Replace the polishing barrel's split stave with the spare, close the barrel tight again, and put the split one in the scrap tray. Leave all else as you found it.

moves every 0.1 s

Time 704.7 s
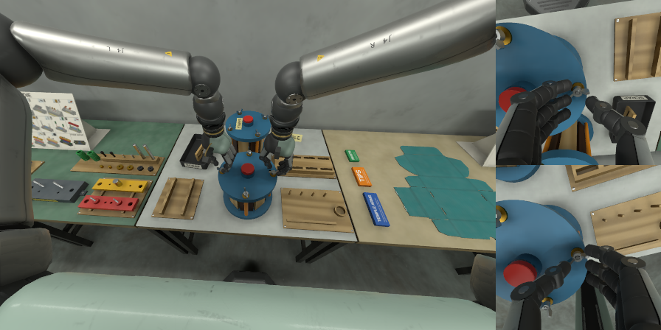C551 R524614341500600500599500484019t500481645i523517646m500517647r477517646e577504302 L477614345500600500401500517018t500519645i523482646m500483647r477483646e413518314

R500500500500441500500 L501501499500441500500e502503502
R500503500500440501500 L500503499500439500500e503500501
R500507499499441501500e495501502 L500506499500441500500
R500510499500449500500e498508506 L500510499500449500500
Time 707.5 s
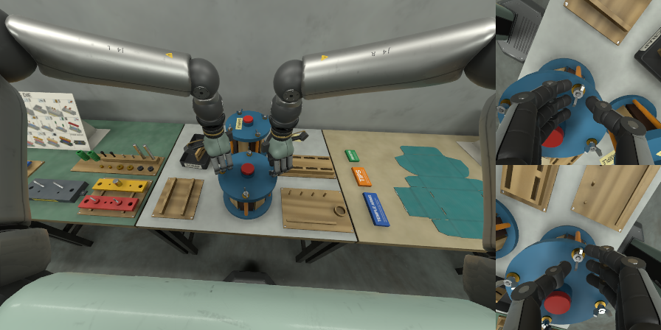C551 R524614342500600500550500413020t500481645i523517646m500518647r477517646e584515307 L476615344500600500451500587019t500519645i523482646m500483647r477483646e414515313

R501497499500440500500e494488496 L501497499500440501500e500507503
R500498499499440500500 L500498499500440501500
R500500499499441500500 L500500499500441500500e499510504
R500500500500446501500 L500500500500446500500e502498500
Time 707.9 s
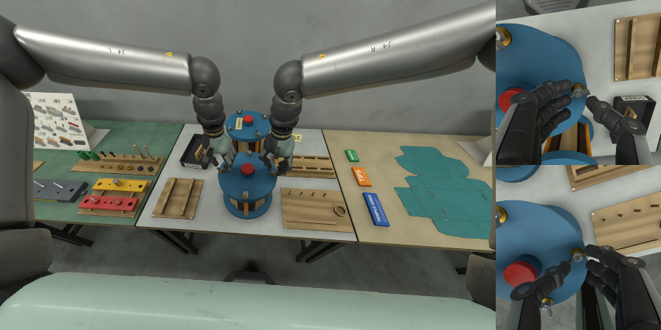C551 R524614341500600500596500474020t500481645i523517646m500518647r477517646e581510305 L476614344500600500404500527019t500519645i523482646m500483647r477483646e413519314

R501499499500465501500 L500499499500465500500
R501499498500486500500 L501498499
hold
hold
hold
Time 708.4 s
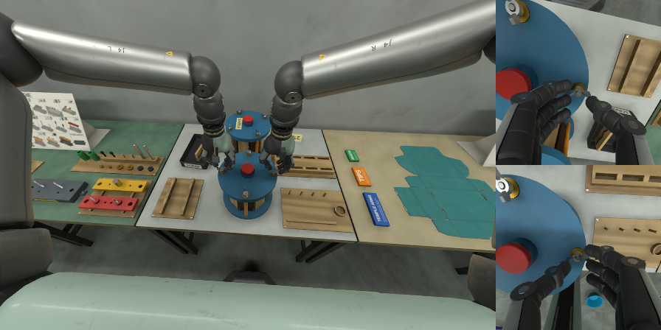C551 R524614342500600500600500505020t500481645i523517646m500518647r477517646e580508304 L477614345500600500400500496019t500519645i523482646m500483647r477483646e414517314

hold
R501499499
L501500499
hold
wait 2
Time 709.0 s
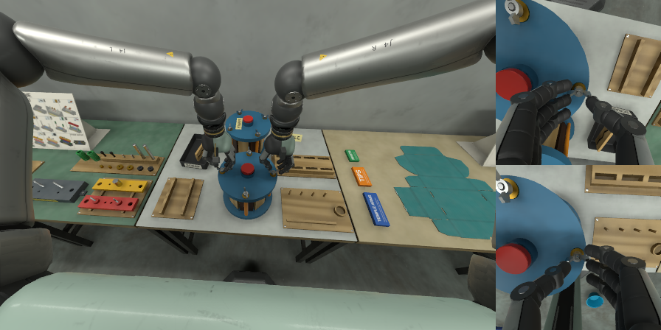C551 R525614342500600500600500504020t500481645i523517646m500518647r477517646e581508304 L477614345500600500400500497019t500519645i523482646m500483647r477483646e414518314

R500501499500476500500 L500500499500475500500
R500503499500451500500e490491497 L500502499500450500500e499509504
R500506499500442500500 L499507499500442500500e502503502
R500509499499449500500 L500510498500450500500e504504503
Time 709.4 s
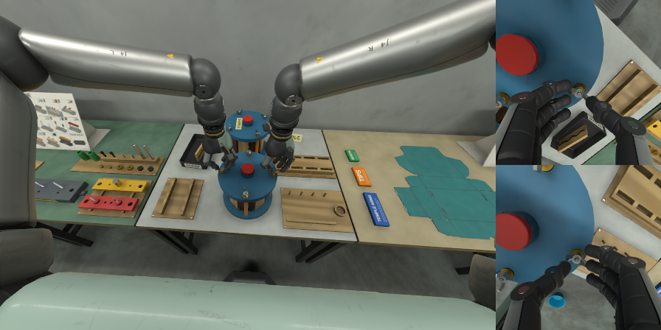C551 R524616342500600500582500558020t500481645i523517646m500518647r477517646e578505303 L477616345500600500418500443019t500519645i523482646m500483647r477483646e414519315

R500509499500489500500 L500509498500490500500e504504503
R500507499500534500500 L501507499500534500500e505498501
R501504498500555500500 L501503499501555500500e504497500
R501501499501559500500 L501501499501558500500
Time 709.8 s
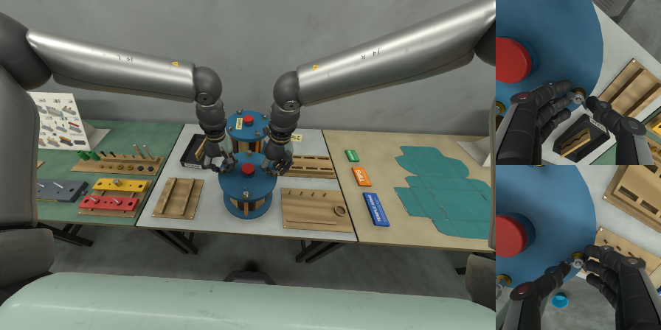C551 R524619342500600499593500536020t500480645i523517646m500518647r477517646e578509305 L477619345500600500406500466019t500519645i523482646m500483647r477483646e415519315

R501500500501561500500 L500500499500560500500
R500500500501559500500t500501500m500499499 L500499499500559500500e507490498
R500500499501560500500 L501499499500560500500
R500499499501560500500e504511504 L501500499500560500500e508488497
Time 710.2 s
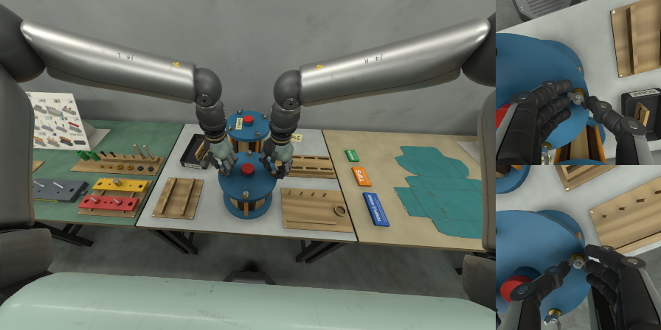C551 R524619342500600500586500449020t500480645i523517646m500518646r477517646e583515307 L477619345500600500414500551019t500519645i523482646m500483647r477483646e417515314

R501499499500559500500t500501500 L500500499500560500500
R500499498500560500500 L500499499500560500500
R500500499500560499500t500502500 L500499498500560500500e508488496
R500500499501559499500 L500499499500559500500
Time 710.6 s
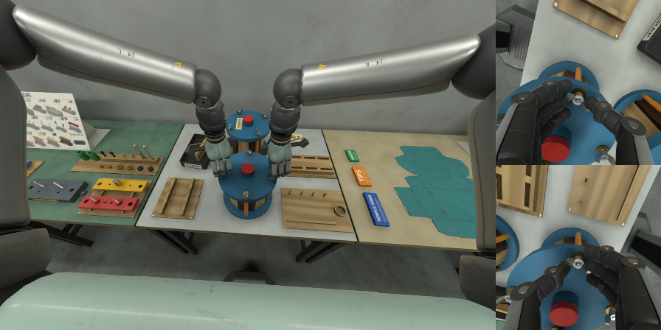C551 R524619342500600500515500401020t500480645i523517646m500518646r477517646e585520309 L477620344500600500485500599019t500519645i523482646m500482647r477483646e419510312

R500499498501560500500e500503502 L500499499500560500500e503498500
R500499498501559500500m500500501e499499500 L500499499500559500500e498504502
R499499499500560500500 L499499499500560499500
R499499499500552500500 L499499499500552500500e499503501
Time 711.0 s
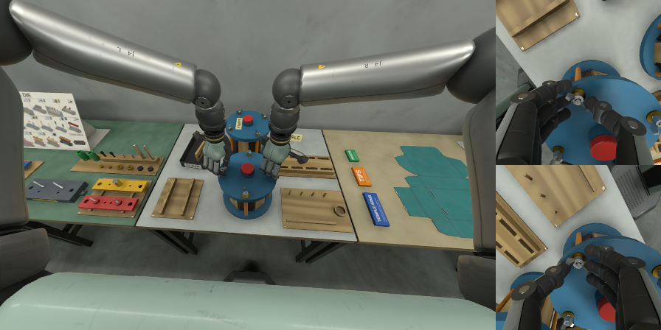C551 R524619341500600500442500419020t500481645i523517646m500518647r477517646e585522309 L477620344500600500559500581019t500519645i523482646m500482647r477483646e420509311

R500497499500510500500m500499500 L500497499500510500500t500499500
R500496499500466500500 L500496499500466500500
R500493498500445500500 L500493498500445500500
R500492498500441500500t500500499 L500492498500441500500
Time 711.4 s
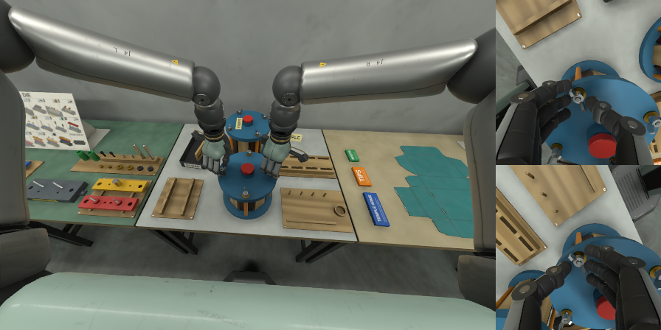C551 R524618341500600500444500417019t500482645i523517646m500518647r477517646e585521309 L476618344500600500556500583018t500519645i523482646m500483647r477483646e417512312

R501491498500439500500t500499500 L501492499500439500500e496507503
R501492499499440500500 L501493499500440501500t500501500e498506503
R501494499499440500500 L501493499500440501500e499506503
R501496499499440500500 L500496499500440500500e499505502
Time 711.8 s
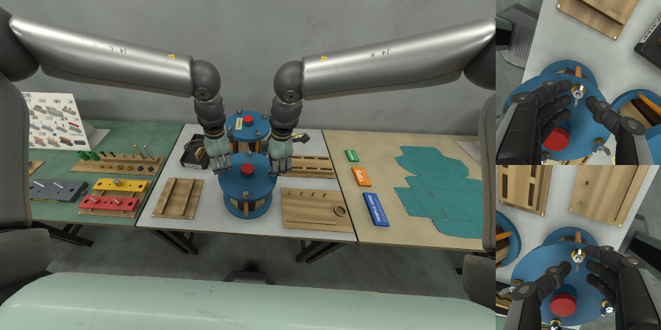C551 R524615342500600500539500408019t500481645i523517646m500518647r477517646e584515307 L477615344500600500461500592019t500519645i523482646m500483647r477483646e415516313

R500497499500439500500 L500497499500439500500e499506502
R500498499500441501500 L500498499500441500500
R501499500500440500500 L501499499500440500500
R501500500499440500500e490487496 L501500499500440500500e502502502
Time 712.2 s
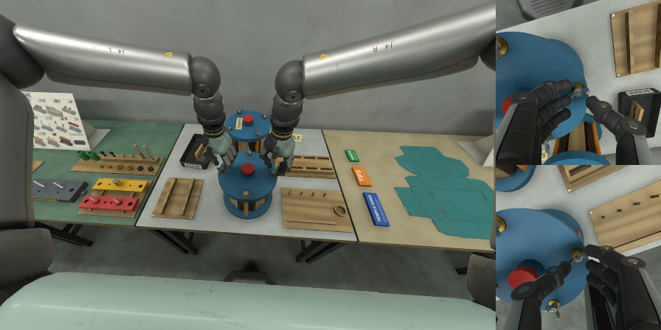C551 R524614342500600500593500463019t500481645i523517646m500518647r477517646e581509305 L477614345500600500407500538019t500520645i523482646m500483647r477483646e413519314

R500501499499441500500 L500501499500441500500e504499501
R500502499500441501500 L500502499500440500500
R500506499500441501500 L500507499500441500500
R500510499500449500500 L500510500500449500500
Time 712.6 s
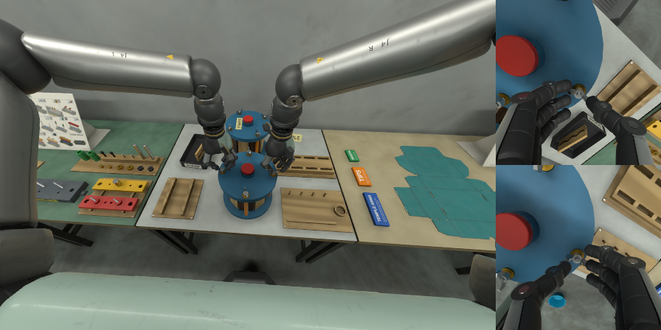C551 R524616342500600500581500558019t500481645i523517646m500518647r477517646e577504303 L477616345500600500418500443019t500520645i523482646m500483647r477483646e413522315

R500510499500490500500 L500510500500490500500
R501507499500534500500 L500507499500534500500
R501503498500556500500 L501503498500556500500t500499500e505492499
R501501499501559500500 L501500498500559500500
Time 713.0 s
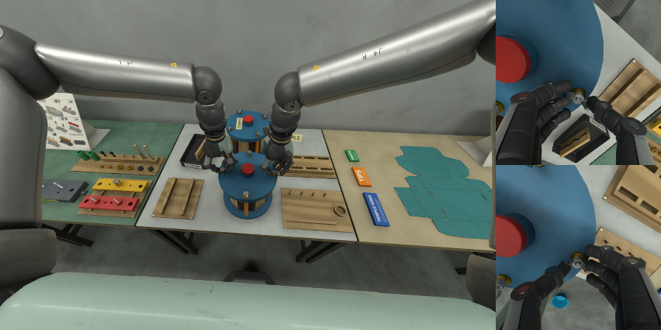C551 R524619342500600500594500535020t500480645i523517646m500518647r477517646e579508305 L477620345500600500406500465020t500520645i523482646m500483647r477483646e413523316

R501500500501560500500 L501500499500560500500
R500500499500559499500 L500500499500559500500e505490498
R500500499500560499500 L500499499500560499500
R500499499501560500500 L500499499500560499500t500498500e506488497
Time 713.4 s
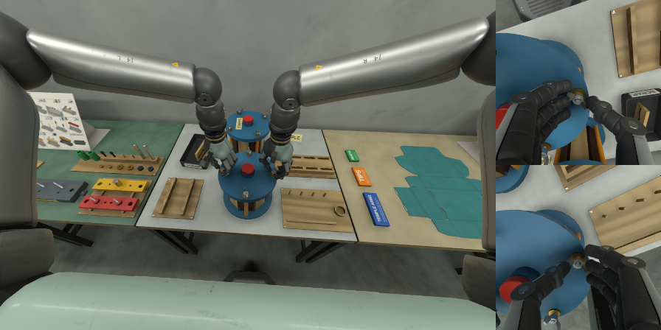C551 R524619341500600500586500450020t500480645i523517646m500518647r477517646e582515307 L477620345500600500414500551020t500520645i523482646m500482647r477483646e415519315

R500499499501560500500t500501499 L501499499500560500500
R501500498501560500500 L501499498501560500500
R500500499500559500500t500502499m500500499 L500499498500559500500e507489497
R500499499500559500500e501509503 L500499498500559500500
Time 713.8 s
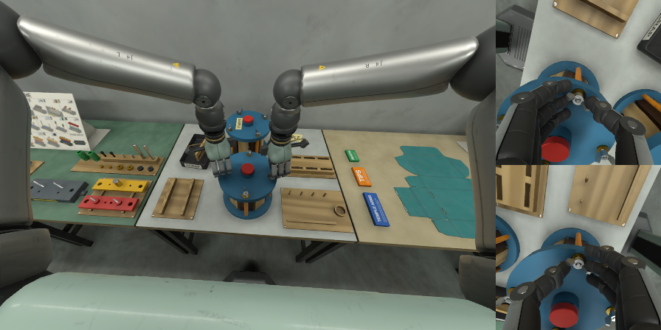C551 R524620341500600500515500401020t500480645i523517646m500518647r477517646e585521309 L477620344500600500485500599019t500519645i523482646m500482647r477483646e417513313

R500499498500559499500e497500501 L500499499500559500500t500498499
R500499498501559499500 L499499499500560500500
R499499499501559500500m500499500 L499499499500560499500e503498500
R499499499500552500500 L500499499500552499500t500499499m500501499e499504502
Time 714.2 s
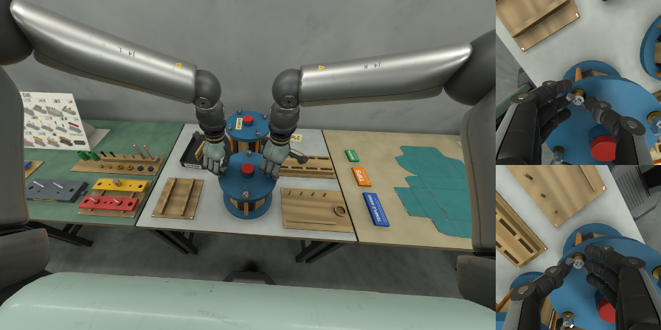C551 R524620341500600500442500418020t500481645i523517646m500518646r477517646e586523310 L476620344500600500559500581019t500519645i523482646m500482647r477483646e420509312

R500497499500511500500t500501500 L500498499500510500500e493514505
R500495499500467500500 L500495499501467500500
R500493498500445500500m500499500 L499493498501445500500
R500492498500441500500 L500492498500441500500t500501500
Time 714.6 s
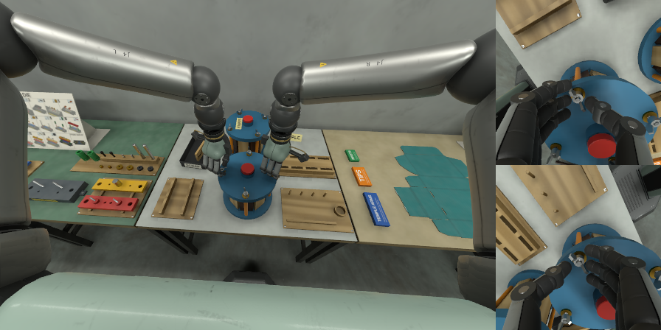C551 R524618341500600500455500411019t500481645i523517646m500518647r477517646e586521309 L476618344500600500546499589017t500518644i523482646m500483646r477483646e416514313

R501492498499441500500t500499500 L501492499500441500500e497508503
R501493499499441500500 L501493499500441500500e502503502
R501494500500440501500 L501494499500440500500e501502501
R501495499500441500500 L500495499499441500500e500505502
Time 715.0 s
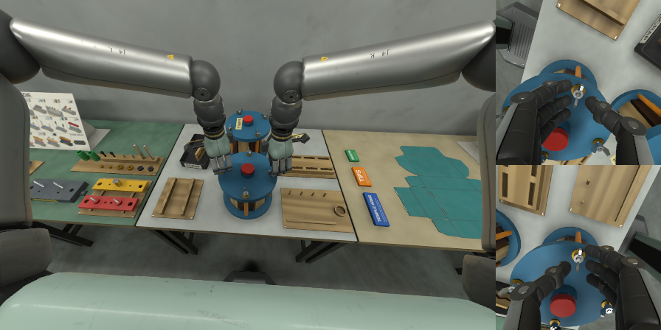C551 R524615342500600500530500405019t500481645i523517646m500517647r477517646e584515307 L477616344500600500471500596018t500519644i523482646m500483646r477483646e414516313

R501497499500441500500 L500497499499441500500
R500498499499441500500e491486496 L500499499500441500500e500509504
R500499499499440500500 L500500500500440501500e503501502
R500499499500441500500 L500499499500441500500
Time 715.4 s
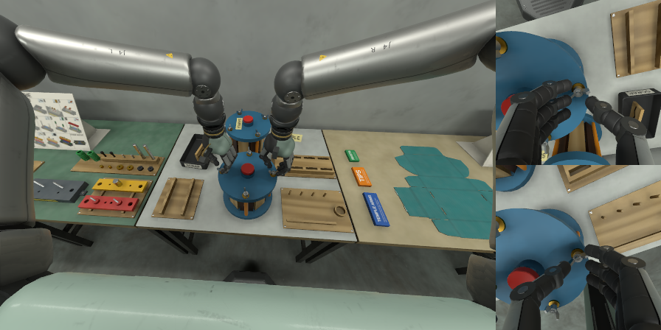C551 R525615342500600500597500474019t500481645i523517646m500517647r477517646e581509305 L477615345500600500404500527018t500519644i523482646m500483646r477483646e414518314

R500501499500441501500 L501500499500441500500e501503501
R500503499499440501500 L500503499500440500500e503500501
R501507499499441500500 L500506499500441500500
R501510500500448500500 L500510499500448500500
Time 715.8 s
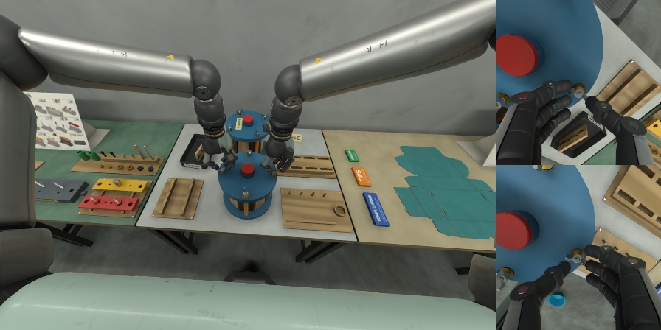C551 R524616342500600500587500549019t500481645i523517646m500517647r477517646e577505303 L477616345500600500412500452018t500519644i523482646m500483646r477483646e413520315

R500509499500490500500 L500510499500490500500e504508504
R500507499501533500500 L501507499500533500500e507497501
R501504498501556500500 L501503498500556500500e507491499
R501501499501556500500t500501500 L501501499500556500500t500500501m500499501
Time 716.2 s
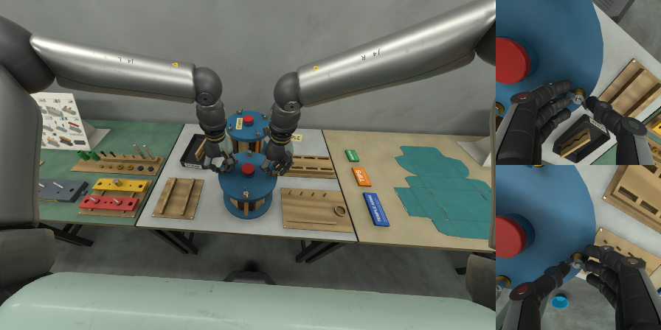C551 R524619342500600500594500535020t500480645i523517646m500517647r477517646e579509305 L477620345500600500406500466019t500519644i523482646m500483646r477483646e415520315

R501500500500535500500 L501500500501535500500e501499500
R500500500500512500500 Lt500496499i500502500m500502500r500502500
Rt500502500 L500499499500502500500t500499500i500500501m500501500r500499500
L500499499
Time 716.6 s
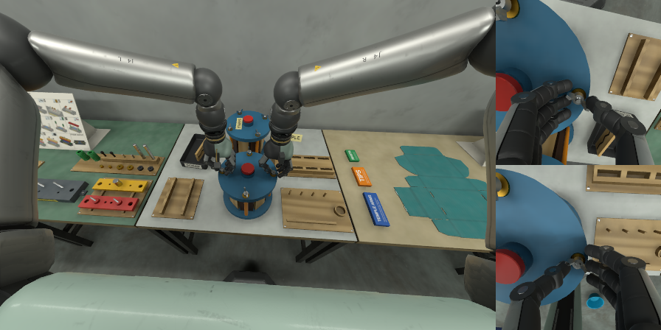C551 R524619342500600500600500505020t500480645i523517646m500517647r477517646e580511306 L477620345500600500400500496019t500519645i523483646m500483647r477484646e415520315

Lm500499500
hold
R501499499500505500500 L501499499500504500500
R501499499501525500500e501504502 L500499499500524500500
